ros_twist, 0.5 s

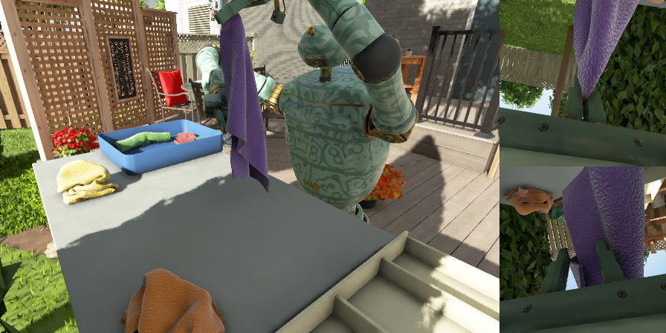R 565 44 1038, 31 86 -41, -94 34 -2, 37. L 598 54 1284, 82 -13 -56, 16 99 0, 3. Base. Camera 975 620 1232, -58 -72 -39, -78 62 1

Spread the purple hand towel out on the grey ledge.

right_twist: {linear: {x: -0.001, y: 0.001, z: 0.035}, angular: {x: 0.00, y: 0.00, z: 0.00}}
right_gripper: {position: 0.037}
left_twist: {linear: {x: 0.000, y: 0.000, z: 0.000}, angular: {x: 0.00, y: 0.00, z: 0.00}}
left_gripper: {position: 0.002}
cmd_vel: {linear: {x: 0.000, y: 0.000}, angular: {z: 0.000}}
